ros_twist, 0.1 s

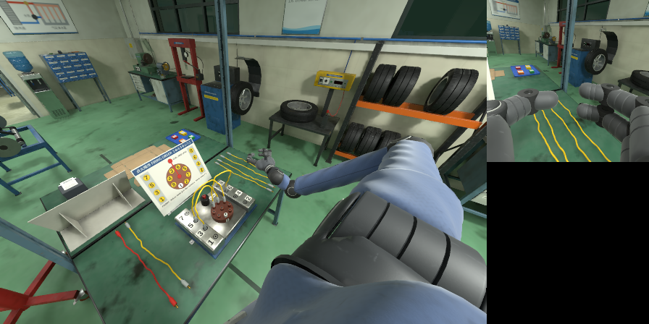R 696 -650 1125, 93 -34 -11, -34 -94 4, 25, tips 0 -24 159, 15 23 160, -15 23 160. Base. Head -40 39. Camera 120 -68 1734, 59 -49 -64, -64 -77 0

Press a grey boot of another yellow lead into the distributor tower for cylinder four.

twist: {linear: {x: 0.000, y: 0.000, z: 0.000}, angular: {x: 0.00, y: 0.00, z: 0.00}}
gripper: {position: 0.025}
thumb: {thumb_x: 0.000, thumb_y: 0.000, thumb_z: 0.000}
index: {index_x: 0.000, index_y: 0.000, index_z: 0.000}
middle: {middle_x: 0.000, middle_y: 0.000, middle_z: 0.000}
cmd_vel: {linear: {x: 0.035, y: -0.067}, angular: {z: -0.02}}
head: {pan: 0.00, tilt: 0.00}
